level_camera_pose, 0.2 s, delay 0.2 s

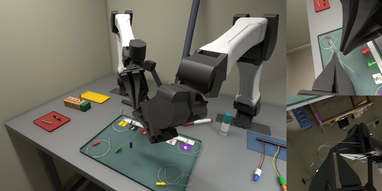R -22 264 420, -4 24 -97, 97 -22 -10, 8. L -25 256 390, -63 64 43, 74 34 58, 0. Camera 422, 0 46 89, 100 1 0
R494566355496524403597478490008 L494564347437564543574534558000

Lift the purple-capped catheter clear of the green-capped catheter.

R495568356490525404599490487008
